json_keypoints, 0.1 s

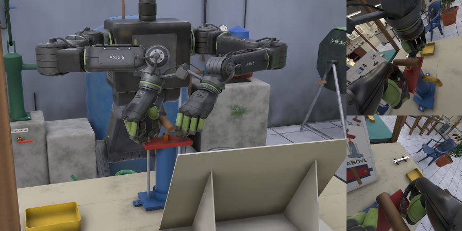R 525 -168 180, 2 19 -98, 39 -90 -17, 2, tips 18 34 106, 19 58 108, 6 43 72, -10 40 63, -21 39 57. L 534 -68 181, -1 -20 -98, -63 76 -15, 2, tips 18 -34 106, 18 -59 108, 7 -43 71, -10 -40 64, -21 -39 57. Base. Camera 1591 -519 612, -89 35 -30, 36 93 1
{"right": {"points": [523.2, -191.7, 297.8, 521.1, -158.5, 181.9, 529.6, -178.3, 178.2], "thumb": [18.3, 33.6, 105.7], "index": [19.3, 57.6, 107.7], "middle": [6.2, 43.1, 71.6], "ring": [-9.8, 40.3, 63.3], "little": [-21.2, 39.0, 57.2]}, "left": {"points": [535.6, -43.4, 298.3, 527.1, -59.4, 179.2, 540.7, -75.8, 182.4], "thumb": [17.8, -34.5, 106.0], "index": [18.4, -58.7, 108.2], "middle": [6.7, -43.4, 71.3], "ring": [-9.9, -39.6, 63.6], "little": [-21.0, -39.4, 56.9]}, "base": [0.0, 0.0, 0.000]}

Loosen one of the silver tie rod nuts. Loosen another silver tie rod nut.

{"right": {"points": [523.7, -191.3, 297.6, 522.0, -159.0, 181.6, 529.9, -177.1, 178.2], "thumb": [18.3, 38.6, 102.7], "index": [20.4, 50.1, 103.2], "middle": [6.2, 43.1, 68.6], "ring": [-9.9, 40.3, 61.2], "little": [-20.2, 40.0, 54.2]}, "left": {"points": [535.1, -43.1, 297.8, 526.9, -59.7, 178.8, 539.5, -74.9, 181.8], "thumb": [18.7, -42.4, 102.1], "index": [20.1, -49.0, 103.0], "middle": [6.7, -43.4, 69.0], "ring": [-9.9, -39.6, 60.6], "little": [-20.0, -39.4, 54.9]}, "base": [0.1, -0.1, 0.000]}
